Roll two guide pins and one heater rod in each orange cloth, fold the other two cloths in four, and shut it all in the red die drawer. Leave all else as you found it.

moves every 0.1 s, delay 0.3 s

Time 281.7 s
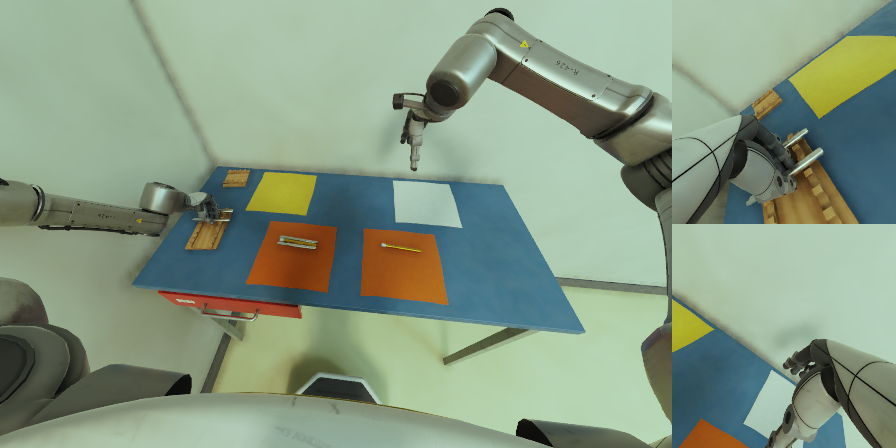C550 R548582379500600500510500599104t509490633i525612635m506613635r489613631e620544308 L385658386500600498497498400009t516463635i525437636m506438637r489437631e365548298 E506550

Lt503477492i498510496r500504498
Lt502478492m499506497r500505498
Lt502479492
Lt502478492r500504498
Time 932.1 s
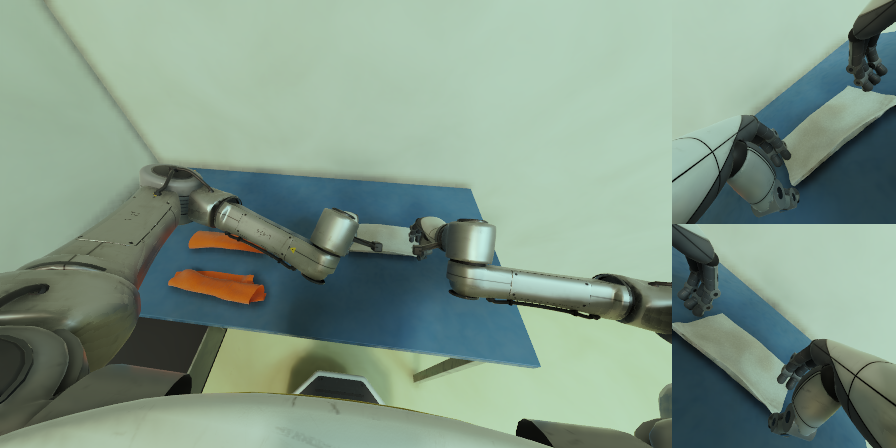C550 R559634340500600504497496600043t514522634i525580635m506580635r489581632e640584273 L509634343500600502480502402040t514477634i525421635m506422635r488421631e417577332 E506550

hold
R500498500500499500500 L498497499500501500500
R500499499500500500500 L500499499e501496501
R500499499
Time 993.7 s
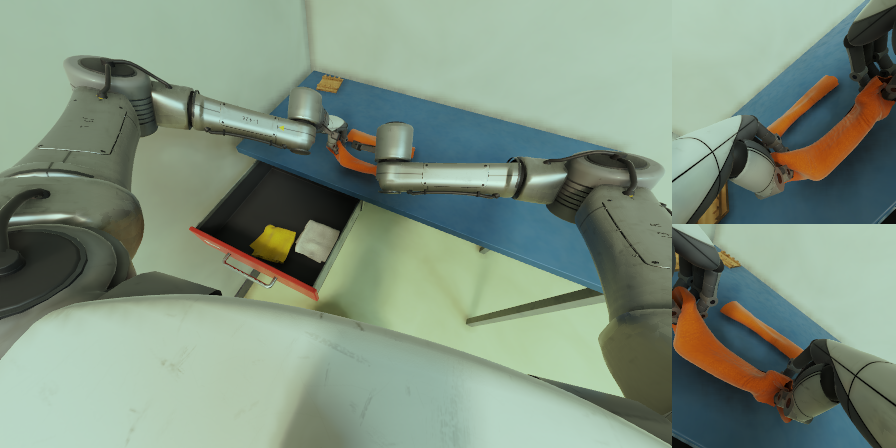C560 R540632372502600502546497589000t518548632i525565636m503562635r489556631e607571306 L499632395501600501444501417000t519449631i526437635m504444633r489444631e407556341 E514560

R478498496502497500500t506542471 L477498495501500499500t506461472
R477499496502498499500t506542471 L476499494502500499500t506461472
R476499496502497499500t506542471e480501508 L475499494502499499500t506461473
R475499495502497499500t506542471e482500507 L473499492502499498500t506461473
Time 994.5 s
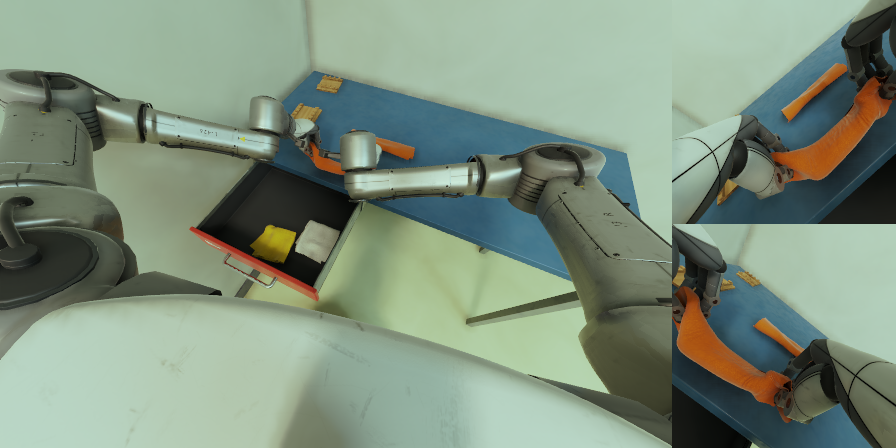C560 R520632371504600508539492592000t518548632i525565636m503562635r489556631e593573312 L478632392504600506445507417000t519449631i526437635m504443633r489444631e389555330 E514560

R479500490503498499500t506542471 L478500488502499498500t506461472
R481501489502498500500t506542471i494466483m497481490 L480501487502499498500t506461472m501513493r500501500
R482504487502498500500t506542471 L481503486502500499500t506461472
R483507487502499499500t506542471 L483507485502500499500t506460472
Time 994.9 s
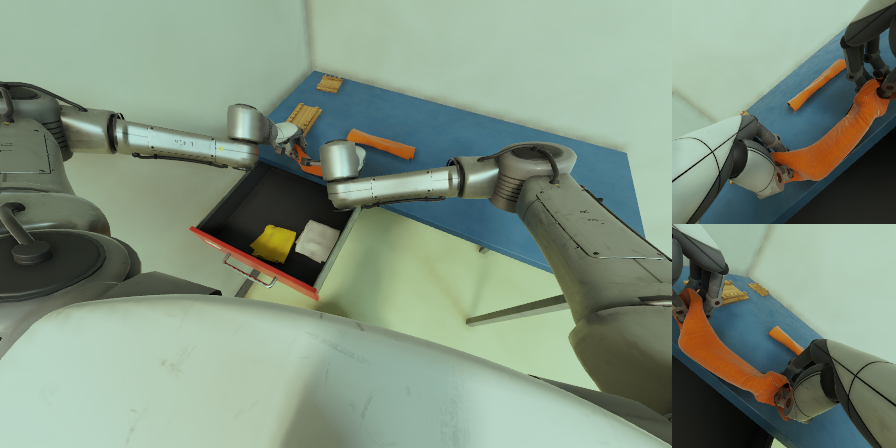C560 R509632368505599512535487593000t519549631i525565636m508563636r489556631e585574314 L467633388506599509446511417000t519449631i526437635m504443634r489444631e379554322 E514560

R485510487502499499500t506540472i493465482m502487493r500499500e483508500 L483510485502499499500t506460472
R488512489502499500500t506539472e487507499 L487513488t506460472
R492513491t506539472e491508498 L492514492501499499500t506460472i494531484
R497516495t506539472e493509498 L497516495t506460472
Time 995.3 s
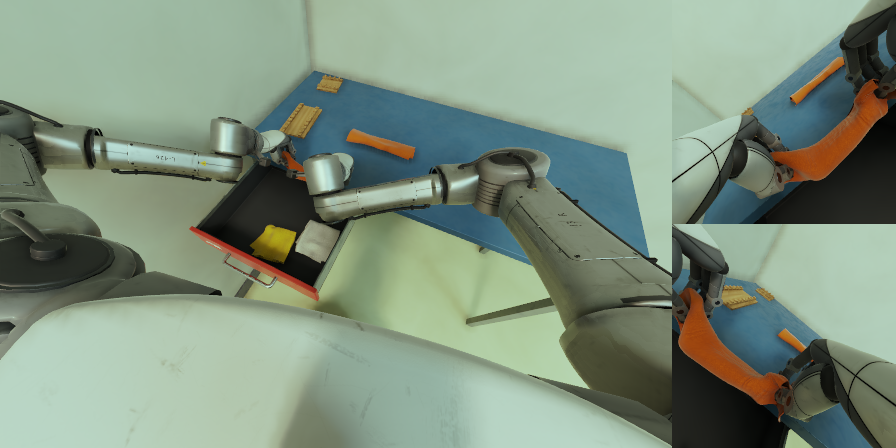C560 R501636363506599515532484593000t519552631i527566637m503556633r489554631e577579315 L459636382508599512447515416000t519449631i526437635m505443634r489445631e371557312 E514560

R499519497t506539472 L499518496500500500500t506460472
R500520498t506539472 L500520498t506460472e504513502
R500521497t506539472 L500521498t506460472
R500521498t506539472 L500521498t506460472
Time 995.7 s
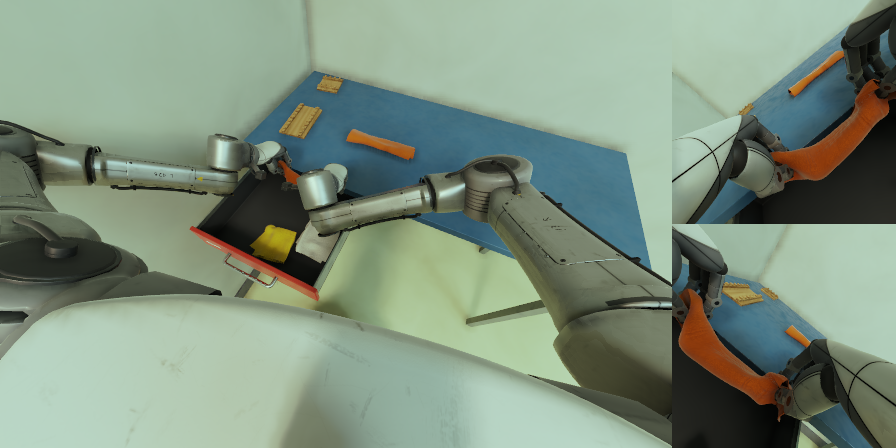C560 R498642361506598516532483593000t519552631i527566637m505557634r489554631e574581314 L456642380509599513448516416000t519449631i526436635m505443634r489445631e370560310 E514560

R500519498t506539472 L500520498t506460471
R501518499t506539472e495507497 L500518499t506460471
R501518499t506539472e495506497 L502517499t506460471
R502517500t506539472 L502517500t506460471
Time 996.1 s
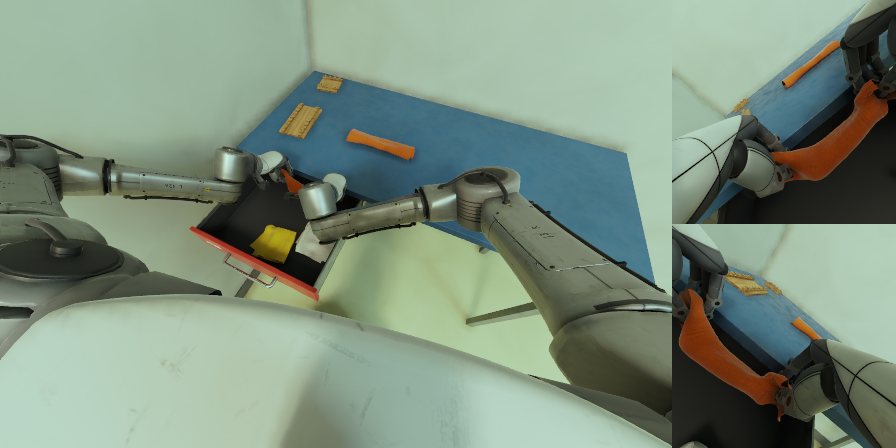C560 R498652361506598516532483593000t519552631i527566637m505557634r489554631e573587312 L456652380509599513448515416000t519449631i526436635m505443634r489445631e371567310 E514560

R502516500t506539472 L502516500t506460471
R502514500t506539472 L501514500t506460471
R501512500t506539472 L501512500t506460471
R501510500t506539472 L501510500t506460471
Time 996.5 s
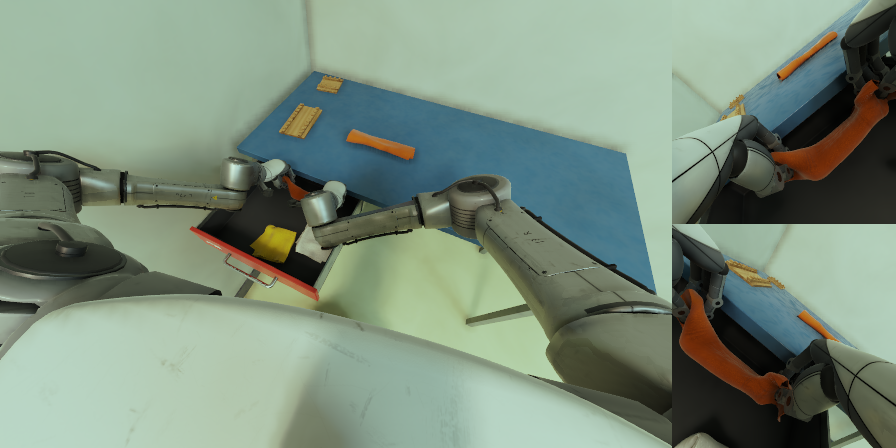C560 R498660361506598516532483593000t519552631i527566637m505557634r489554631e571590310 L456661380509599513448515416000t519449631i526436635m505443634r489445631e373574309 E514560

R501509500t506539472 L501509500t506460471
R501508500t506539472 L501508500t506460471
R501507499t506539472e496501500 L501507500t506460471
R501503499t506539472 L501503499t506460471
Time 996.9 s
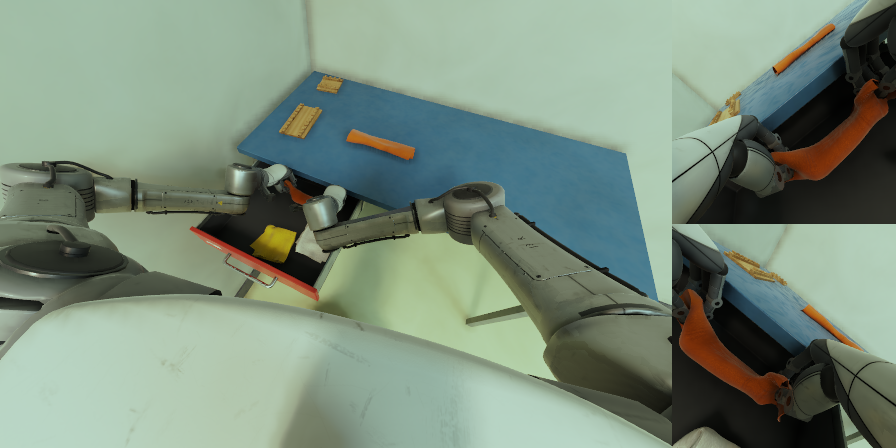C560 R498666362506599516532483593000t519552631i527566637m505557634r489554631e570594308 L456667381509599513448515416000t519449631i526436635m505443634r489445631e375581308 E514560

Rt506539472 Lt506460471
Rt506539472 Lt506460471
R501499499t506539472 Lt506460471
R501499499t506539472 Lt506460471
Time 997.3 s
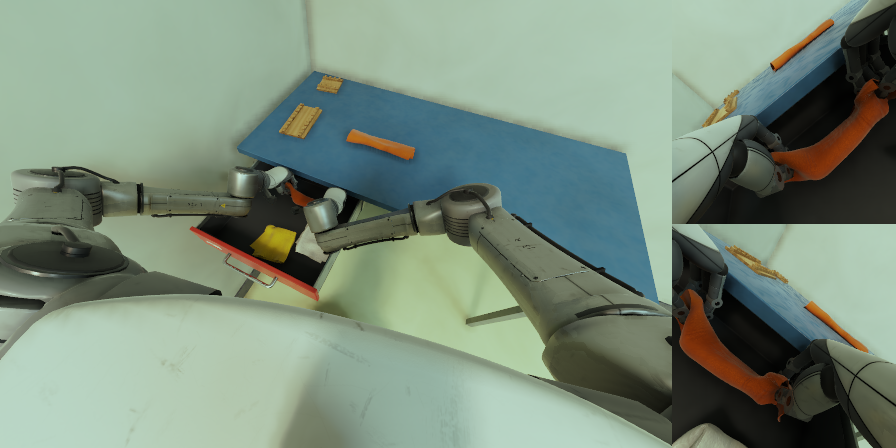C560 R498669362505598516532483593000t519552631i527566637m505557634r489554631e569594308 L456669381509599513448515416000t519449631i526436635m505443634r489445631e376583308 E514560

Rt506539472 Lt506460471
Rt506539472 Lt506460471
Rt506539472 Lt506460471
R502498499t506539472 Lt506460471
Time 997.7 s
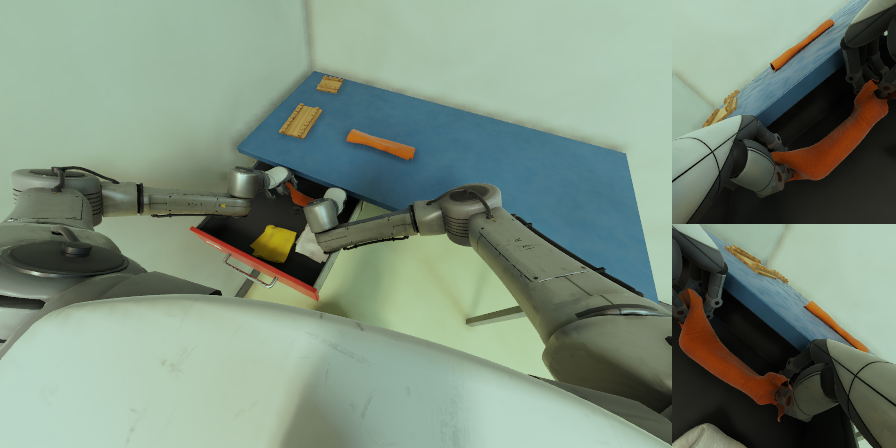C560 R498669362505599516532483593000t519552631i527566637m505557634r489554631e569594308 L456669381509599513448516416000t519449631i526436635m505443634r489445631e376583308 E514560

Rt506539472 Lt506460471
Rt506539472 Lt506460471
Rt506539472 Lt506460471
Rt506539472 L501499500t506460471
R501500500t506539472 L501500501t506460471
R502501502501500500500t506539472 L502501502501500500500t506460471
R503502503t506539472 L503502503t506460471
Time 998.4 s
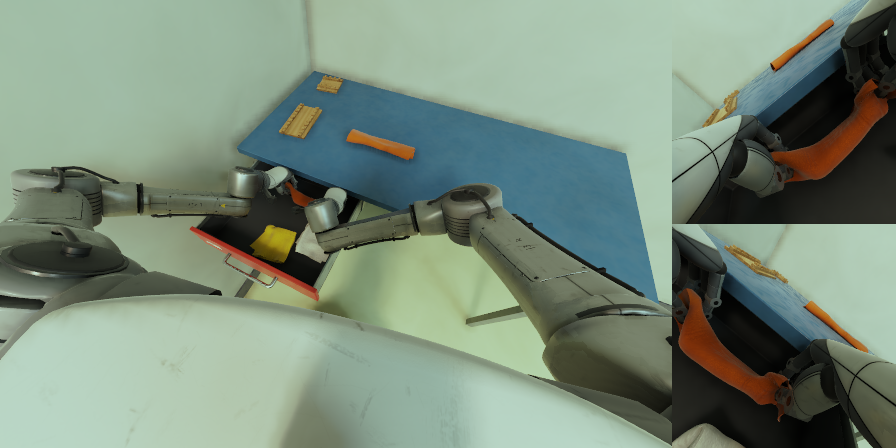C560 R499669362505598516532483593000t519552631i527566637m505557634r489554631e570594308 L456669381509599513448516416000t519449631i526436635m505443634r489445631e376583308 E514560

R503503503t506539472 L503503502t506460471
R503504503t506539472 L502503501t506460471
R503504502500500500500t506539472 L502504501t506460471
R503504501t506539472 L501504501t506460471
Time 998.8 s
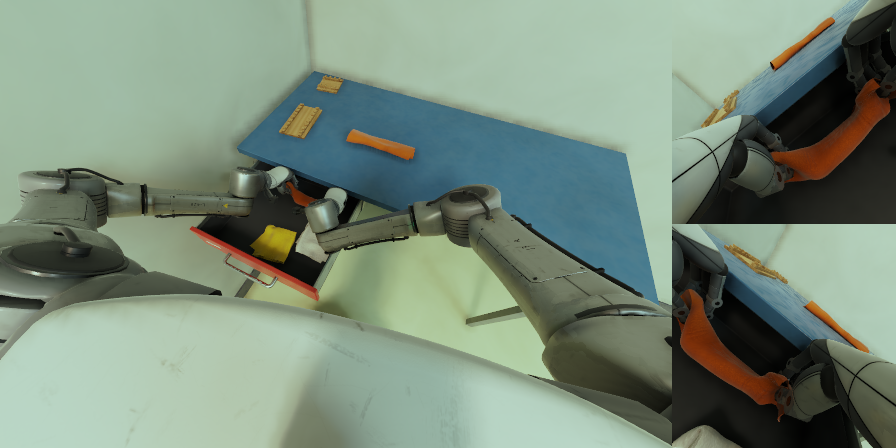C560 R499670363506598518532481593000t519552631i527566637m505556634r489554631e569595308 L457671383509599514448516416000t519449631i526436635m505443634r489445631e377585309 E514560

R502504501t506539472 L501504500t506460471
R502505501t506539472 L501504500t506460471
R502505500t506539472 L501504499t506460471
R502506500498500501500t506539472 L500505499t506460471
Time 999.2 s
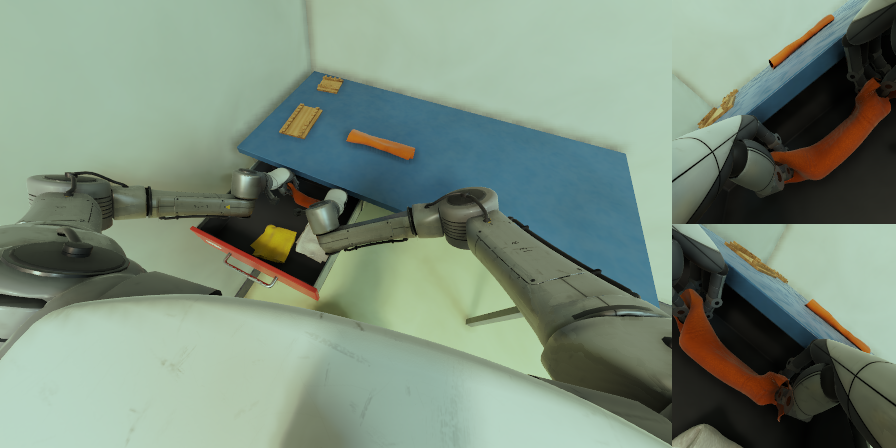C560 R500672364506598518532481593000t519552631i527566637m505557634r489554631e569596307 L457673383509599514448517416000t519449631i526436635m505443634r489445631e378587308 E514560

R501505500t506539472 L500505499499500500500t506460471
R501502499t506539472 Lt506460471
Rt506539472 Lt506460472
Rt506539472 Lt506460472
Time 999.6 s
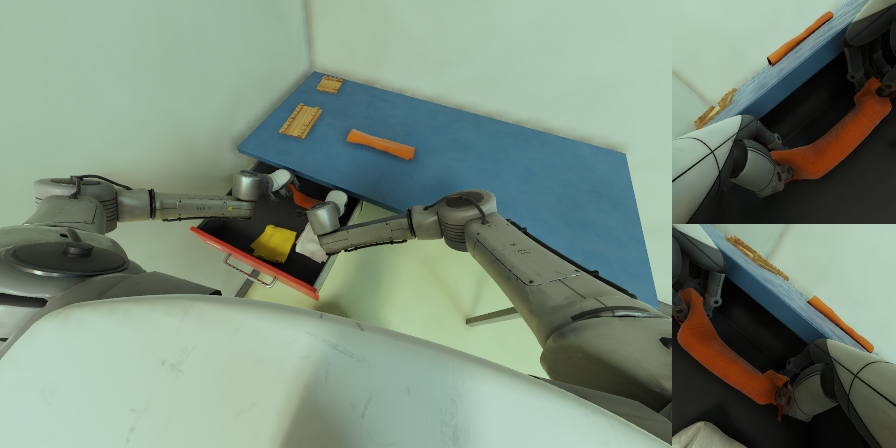C560 R500675364506598517532482593000t519552631i527566637m505557634r489554631e568597307 L457675384509599514448516416000t519449631i526436635m505443634r489445631e379588308 E514560

Rt506539472 Lt506460472
Rt506539472 Lt506460471i494532484
Rt505536475i493466483m500489494 Lt505463475i494530486m500513494
R499499498t502520489i495477490m501495497r500504500 L500500497t502479489i496520492m500506497r500496500
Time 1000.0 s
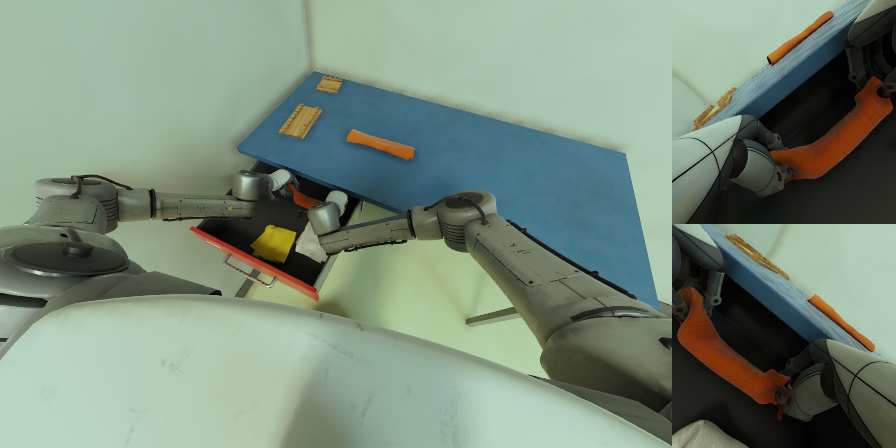C560 R500675364506598517532482593000t519552631i527566637m505557634r489554631e568598307 L457675384509599513448516416000t519449631i526436635m505443634r489445631e379588308 E514560

R499498497t499498501i497490497m501502501r500507500 L499499496t499502500i498507498m501498500r500493500
R499497497t497484504i498500499m502509502r500511500 L499498496t497516503i499498499m502491501r500489500
R499496497t497485504i498495498m502507502r500505500 L499497496t497514503i499503499m502494501r500495500
R499496497t496479504i498497498m502511502r500506500 L499496496t497517503i499499499m502492501r500495500
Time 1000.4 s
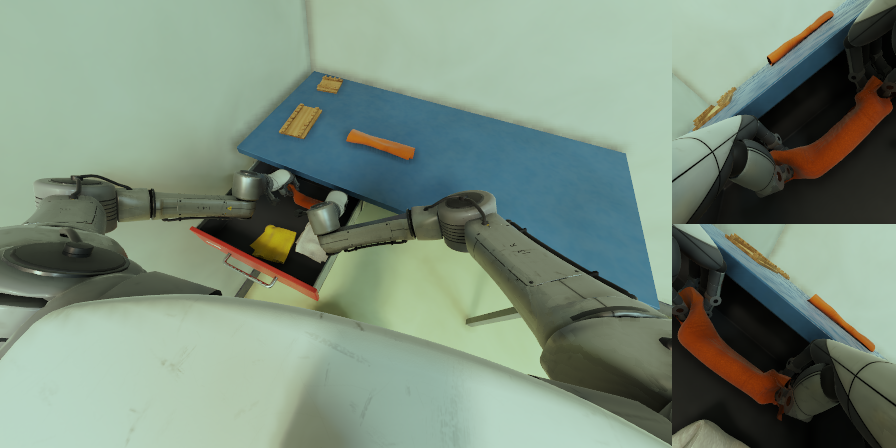C560 R500675364506598517532482593000t519552631i527566637m505557633r489556631e568598307 L457675384509599513448516416000t519448631i526436636m505443634r489443631e379588308 E514560

R500496496t498489502i499497499m501503501r500501500 L499496496t499507501m501497500
R500497496t499495500i500504500m500504500r500504500 L500498496t499505500i500495500m500495500r500495500
R500498497t500501500m500501500r500502500 L500498497t500501500i501497501m499498500r500497500
R499499497t500499499i501506500m500504499r500505500e497498502 L500498497t499503500i501494500m499496500r500495500
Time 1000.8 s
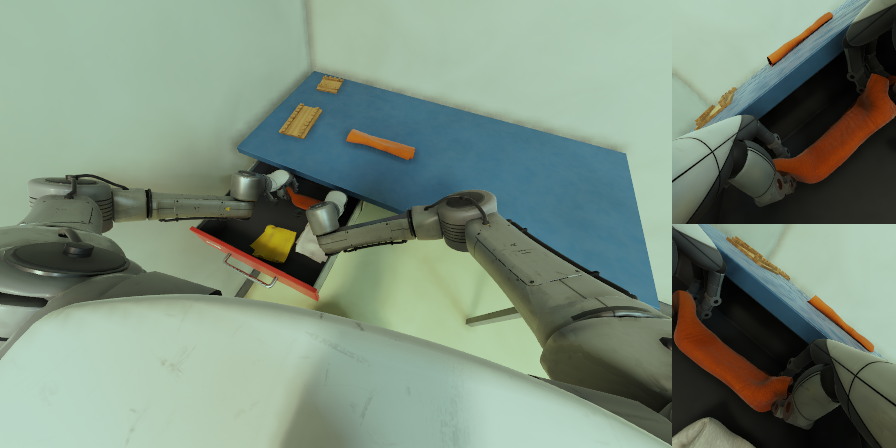C560 R499674362505598516532483593014t516535635i524563635m507566636r489565631e569597307 L457674382509599513448516416013t516465634i524436635m507435635r489435631e378587307 E514560

R499499497t500500499i500502501m500501500r500502500 L499498497i500497500r500497500
R500499497t499496500i500505500m500504500r500505500 L499499497t499505500i500494500m500495500r500494500
R500499496t500499500i500502500m500502500r500502500 L499498497t500502500i500498500m500498500r500498500
R500499496t499495500i500505500m500505500r500505500 L499498496t499504500i500496500m500496500r500496500
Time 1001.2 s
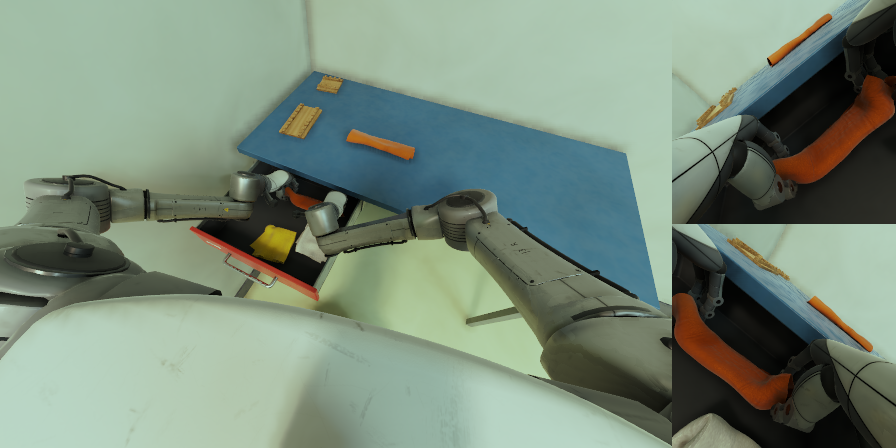C560 R499673362506598517532483593020t516532634i525568635m507569635r489569631e568597307 L456674381509599513448516416021t515468634i525431635m506431635r489430631e377587307 E514560

R499499497t499493500i500507500m500507500r500507500 Lt499506500i500494500m500494500r500494500
Rt498490500i500510500m500510500r500510500 Lt499509500i500491500m500491500r500491500
hold
R501499499
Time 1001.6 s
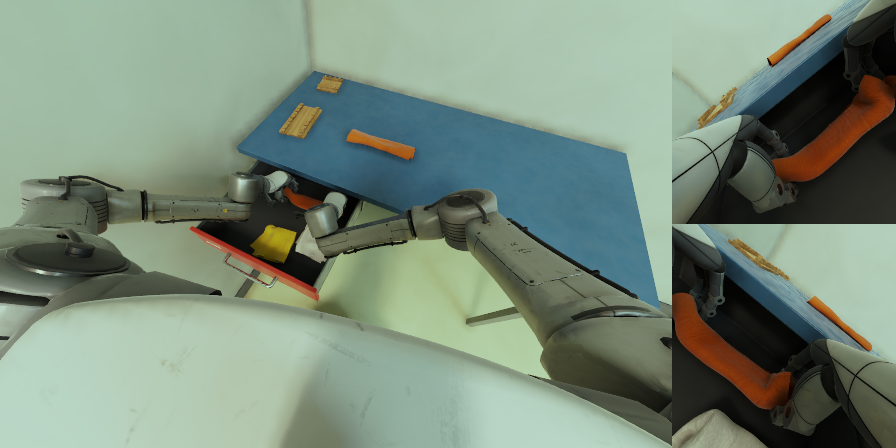C560 R498673361506598516532483593027t515529634i525572636m507572635r489573631e568597307 L455674380509599513448516416029t515472634i525426635m506426635r489426631e376586306 E514560

hold
hold
R501495499 L501495499
R501491499 L501491499e500492506
R501489500 L501489499
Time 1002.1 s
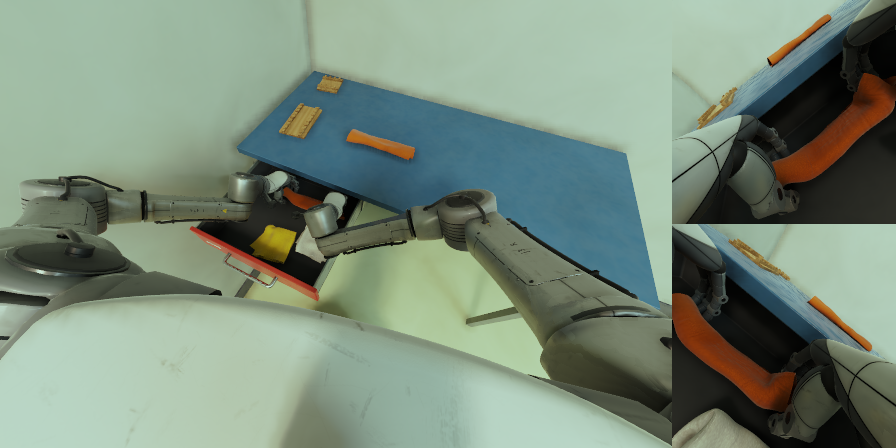C560 R498673360506598516532483593045t514520634i525581635m507581635r489582631e568597307 L456674380509599513448516416045t514480634i525418635m506418635r489417631e376586306 E514560

R501488500 L501488499
R501485500 L501486499
R502482501m499504500 L501484500
R503480502m499506500r500503500e502489506 L502482501m500496500
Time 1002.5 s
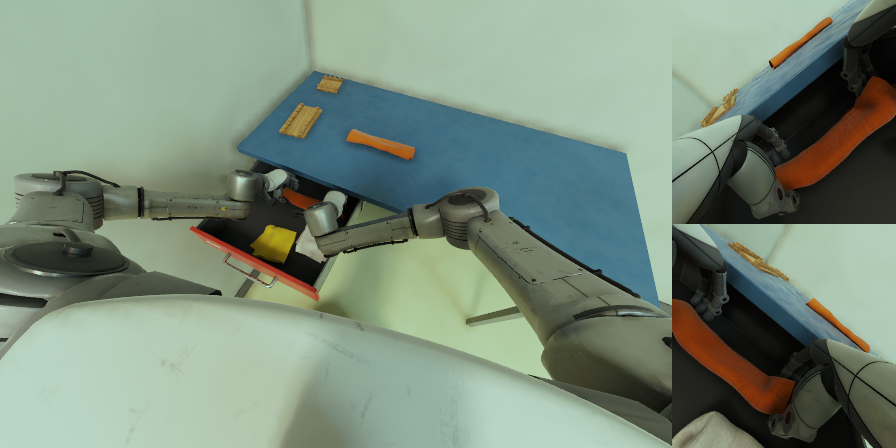C560 R498671360505599516532483593044t514520634i525581635m507580635r489582631e569596307 L456671380509599513448516416045t514480634i525418635m506419635r489417631e375584307 E514560

R503479502m499508501r500504500e501487507 L502479501m500494501
R503479502m500513501r500503500 L502478501m500490501
R504482501499500500500m500513501 L502481500500500501500m500488501
R504482498m500513501r500500501 L501482498499500502500m500489500
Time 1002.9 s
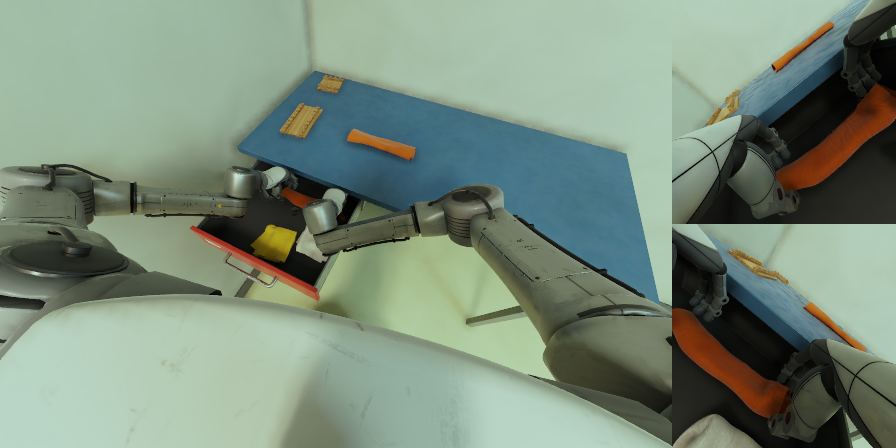C560 R498666359505599516532483593041t514520634i525581635m506573634r489581631e571594309 L456667379509599512448515416042t514480634i525418635m506426634r489418631e374580308 E514560

R505481496498501500500m500512500r500499500 L501481496498500502500m500489500
R505481492m500509500 L500480493m500490500
R504482490498500501500e507491504 L499481491498500501500m500496500
R502488492m500501500 L499488492m500503500
